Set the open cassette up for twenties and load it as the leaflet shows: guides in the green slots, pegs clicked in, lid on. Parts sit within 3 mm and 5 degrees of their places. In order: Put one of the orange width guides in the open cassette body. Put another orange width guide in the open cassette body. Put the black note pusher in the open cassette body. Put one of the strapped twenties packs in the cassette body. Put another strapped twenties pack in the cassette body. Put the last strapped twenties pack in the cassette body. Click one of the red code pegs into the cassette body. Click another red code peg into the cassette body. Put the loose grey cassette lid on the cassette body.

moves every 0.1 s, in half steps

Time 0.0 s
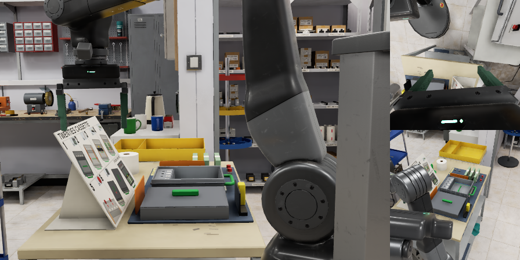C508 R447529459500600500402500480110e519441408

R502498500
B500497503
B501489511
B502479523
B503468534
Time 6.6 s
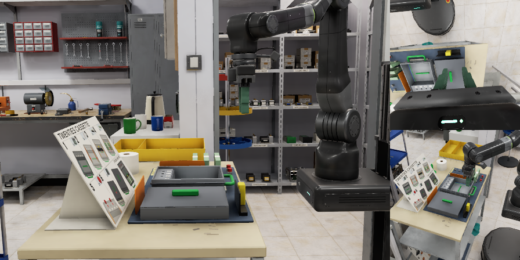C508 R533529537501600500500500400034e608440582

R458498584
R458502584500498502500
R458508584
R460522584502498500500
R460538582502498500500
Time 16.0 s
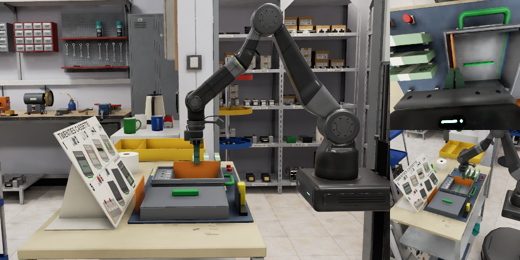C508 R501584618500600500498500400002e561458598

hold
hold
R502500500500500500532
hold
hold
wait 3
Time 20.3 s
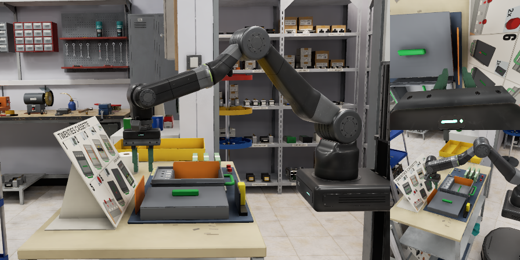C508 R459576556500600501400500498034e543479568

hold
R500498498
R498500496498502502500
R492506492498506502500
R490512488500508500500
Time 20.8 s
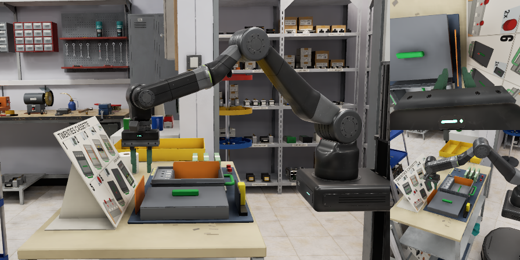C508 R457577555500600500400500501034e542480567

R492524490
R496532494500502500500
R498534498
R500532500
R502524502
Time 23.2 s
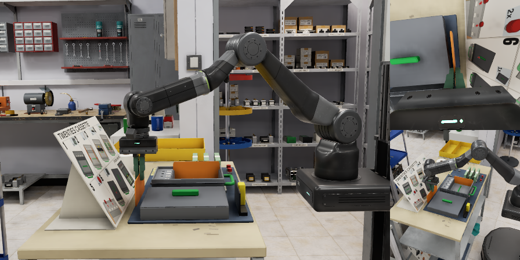C508 R456579554500600499400500502003e540483566

R502418502500498500500
R508432504500488500500
R518448510500474500500
R534468520500458500500
R548486528500444500500
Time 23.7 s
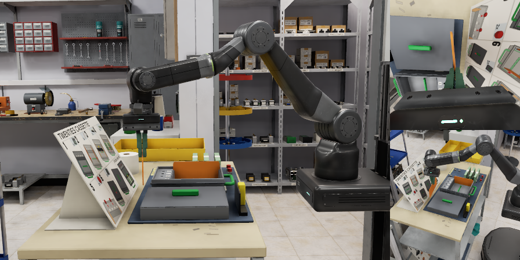C508 R460564556500600500401500483002e547474569

R562496536500438500500
R572498542500436500500
R578498546500436500500
R578498546500436500500
R578498544500436498500
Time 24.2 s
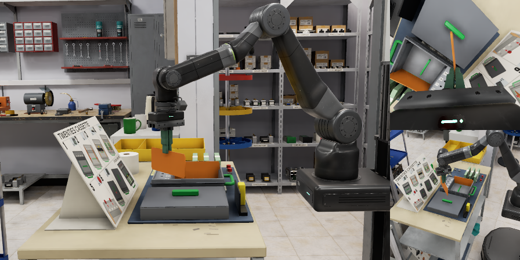C508 R479563567499600499429499430002e560460576

R576498544502434498500
R570498542502434500500
R564500536500438500500
R550506528500444498500
R536514520500452498500
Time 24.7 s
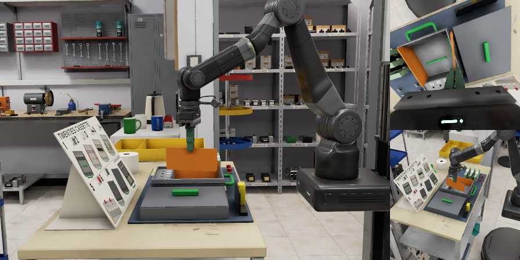C508 R496564577500600499481499402002e572452581

R524520514500466500500
R514522508500482500500
R506520504500492500500
R504518500
R502510500
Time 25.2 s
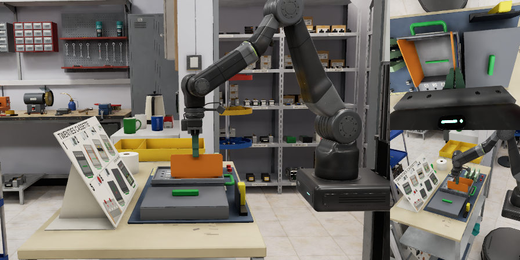C508 R500570579501600499498499400002e571452581

hold
hold
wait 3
R502500500
R502508500502500502500
R502516500
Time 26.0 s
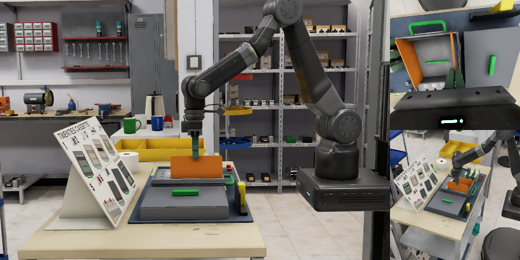C508 R499571579500600500498500400002e570453581

R504526500
R502536502
R504538502
R504536500
R504530500
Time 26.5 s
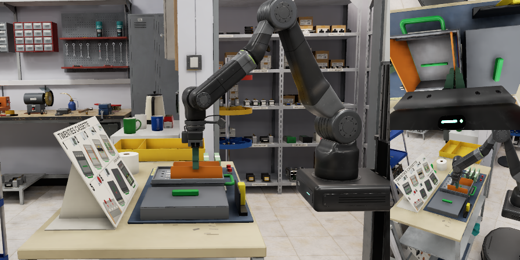C508 R499581579499600500498500400002e565456579

R504524500
R504514502
R504506502
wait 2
R502498500
hold
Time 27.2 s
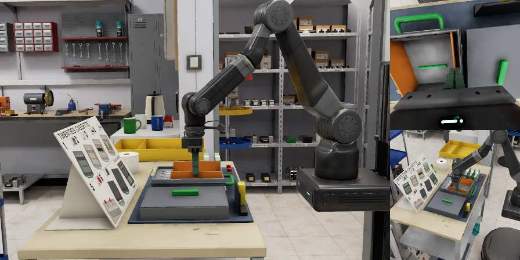C508 R499584579500600500498500400002e563458579

hold
hold
R502498502500500500532
hold
hold
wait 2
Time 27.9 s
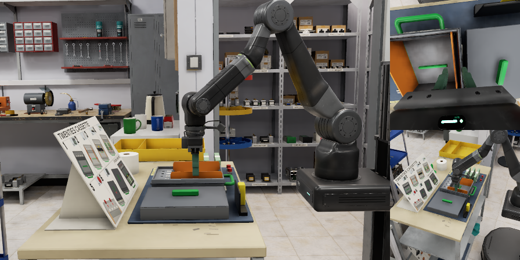C508 R499584579500600500498500400034e563458579

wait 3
R502498500500500500510
R504494500
R504484500
R506476498500506502500
R512472490500522502500
R522472480498538500500
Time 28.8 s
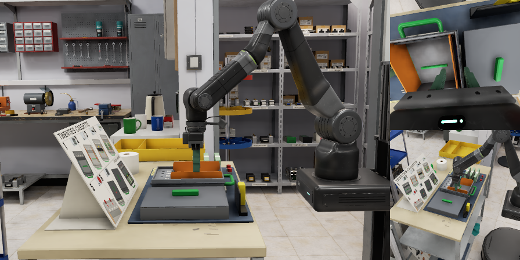C508 R501580578500600500491500400044e567455579

R534478466498550500500
R546488454500558500500
R554494446500562500500
R558496442500564500500
R560498440500564500500
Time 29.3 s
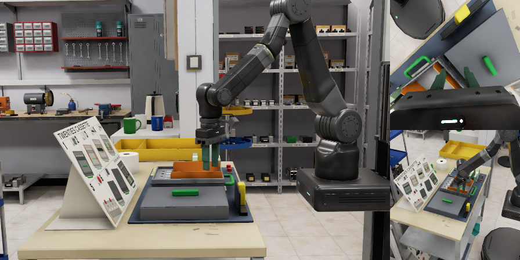C508 R513576565499600501440500420044e577451575

R562500440498564500500
R560500442498564500500
R556498446498564500500
R550498452498562500500
R542500460500558500500
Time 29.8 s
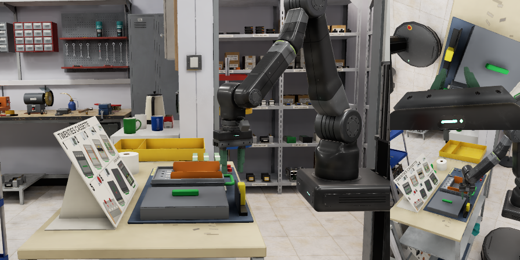C508 R527576551499600500407499463044e586448569

R530500472500548498500
R520500482498536500500
R512500490498522500500
R506498496500510500500
hold
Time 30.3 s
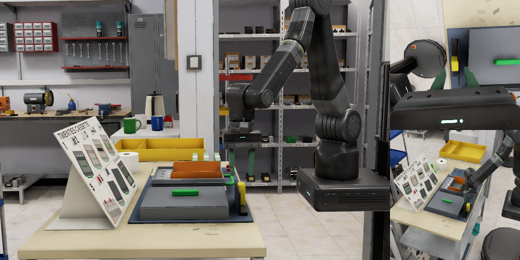C508 R533577544500600501400500497044e589447568

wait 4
R500500502
hold
hold
hold
R500500502498502500500
hold
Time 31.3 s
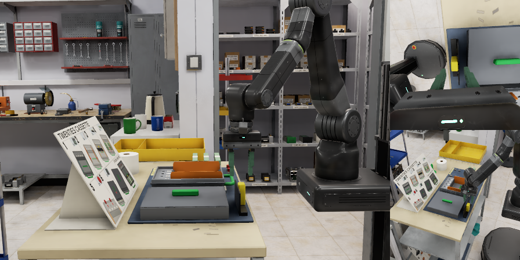C508 R533577544500600500400500498044e589448568

R500502502500504500500
R500508502500506500500
R500522502
R502536502500502500500
R502544502
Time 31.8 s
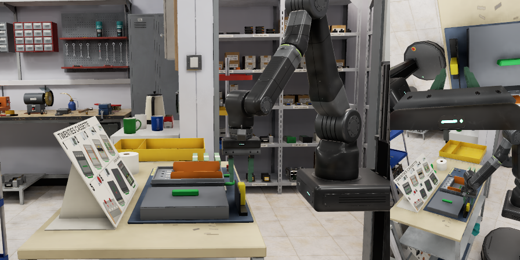C508 R533583545500600500400500501044e585449565

R500542500
R500534500
R502524502
R502514502
R502506502
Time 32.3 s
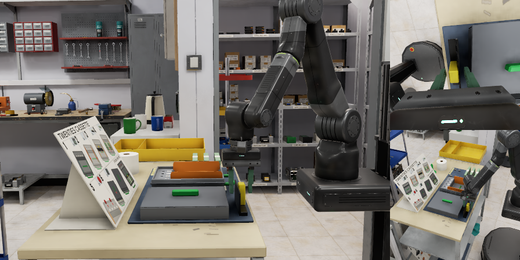C508 R533591544500600500400500501044e580453561

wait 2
R502500502500500500460
R500500502500500500460
R500498502498500500460
R502498502498500500467
R502498502500500500500
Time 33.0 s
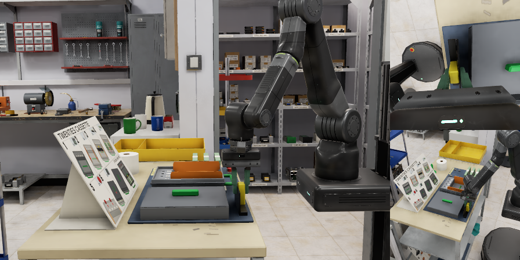C508 R533591545500600499400500501023e579453561

hold
hold
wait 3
R502492500
R502482500
R500458502
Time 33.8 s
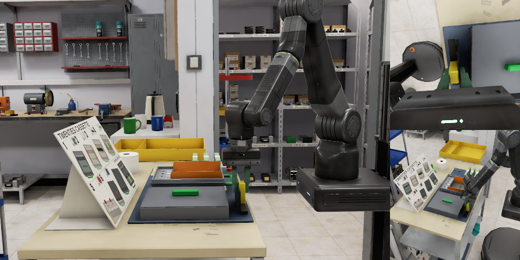C508 R533589544500600500400500501023e581453561

R500438502
R502422502
R502420502500498500500
R500430504500488500500
R498448506500476500500
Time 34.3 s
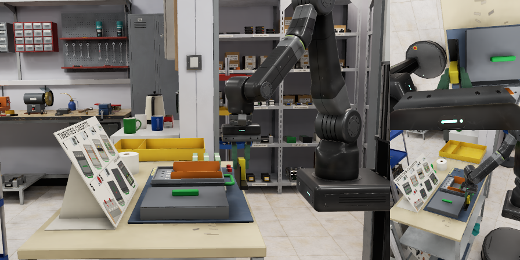C508 R533570545500600500400500497023e592445571

R496470512502460500500
R492488518502446500500
R488496526502440500500
R484498532502438500500
R480498540502438500500
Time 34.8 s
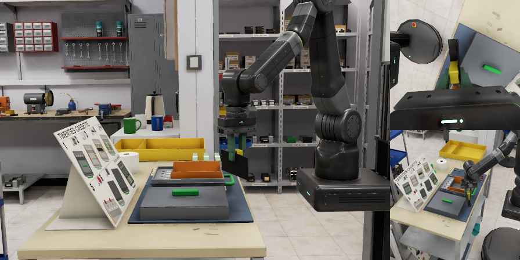C508 R530566550500600501414500450023e593444574

R476498544502438500500
R474498548500436502500
R472500550500436502500
R474500552502438502500
R474498552502438502500
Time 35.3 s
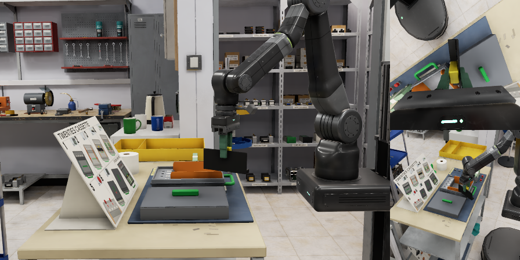C508 R522566563498600501457500410023e590445578

R474498550502436502500
R472498550500436502500
R472498550500436502500
R474498550500436502500
R474498550502438502500
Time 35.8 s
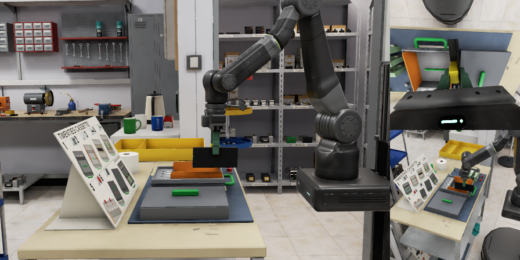C508 R515566577497600499517500401023e585446583

R474498550500438502500
R474498548500436502500
R476498546500436502500
R478498544500436502500
R480498540500438502500
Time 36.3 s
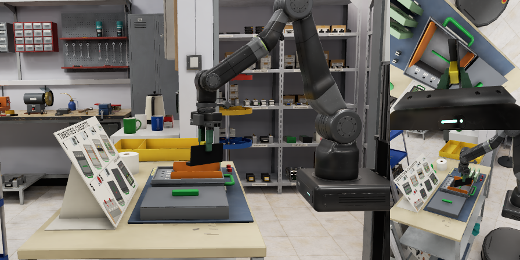C508 R507566590497600496570500429023e580448587

R482498534500438502500
R486498530500436500500
R490502524500438500500
R492504518498442502500
R496506512498452502500
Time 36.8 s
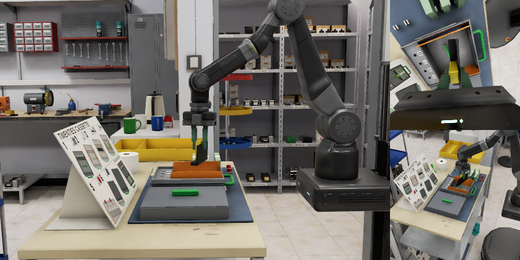C508 R503567597498600494598500479023e575450591

R500506508500464500500
R500504504500478500500
R500502502500490500500
R502500500500496500500
hold
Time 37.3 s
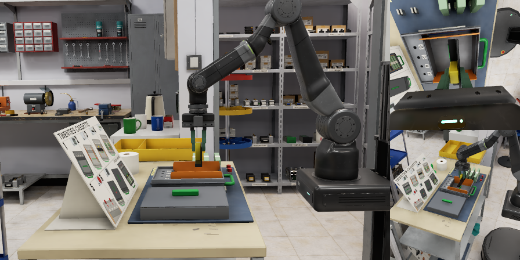C508 R502569598500600493600500498023e573451591

hold
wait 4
R504496498
hold
R502498500
hold
